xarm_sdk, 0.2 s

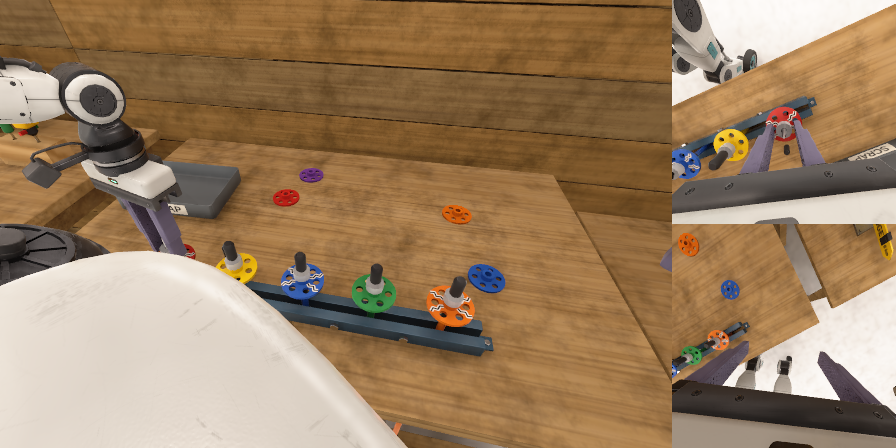R 503 -70 293, 0 0 -100, 0 -100 0, 128. L 151 536 125, 0 0 -100, -39 92 0, 37. Base. Head 49 42. Camera 125 63 514, 49 56 -67, 75 -66 0
right.set_servo_cartesian([503.5, -69.9, 292.7, -180.0, -0.1, 0.0])
right.set_gripper_position(850)
left.set_servo_cartesian([150.5, 535.7, 124.7, -179.7, 0.1, -157.0])
left.set_gripper_position(244)
base.move(0.0, 0.0, 0.0)
head.move(49.0, 42.0)

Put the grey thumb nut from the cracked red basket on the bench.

right.set_servo_cartesian([503.4, -69.8, 292.7, -180.0, -0.1, 0.0])
left.set_servo_cartesian([150.6, 535.7, 125.7, -179.8, 0.1, -140.2])
left.set_gripper_position(32)
